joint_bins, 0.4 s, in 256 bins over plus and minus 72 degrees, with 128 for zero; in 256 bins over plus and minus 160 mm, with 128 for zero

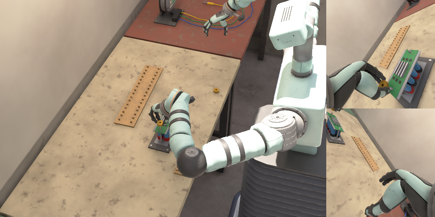R joints 33 122 -35 123 116 -38 20, 418 -390 194, 0 0 -100, 96 27 0, 67, tips 12 -1 104, 18 79 105, 3 79 105. L joints 82 64 -72 117 79 -73 79, 507 128 136, 1 0 -100, -93 36 -1, 18, tips 12 -23 104, 18 -52 106, 3 -55 105. Torso joints 247. Base. Camera 71 1237 1422, 25 -65 -71, -95 -31 -5

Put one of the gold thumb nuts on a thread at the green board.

128 128 128 128 128 128 128 213 128 128 128 128 128 128 128 128 128 127 129 128 128 127 129 127 11 128 132 130 129 126 129 129 127 128 128 128 128 128
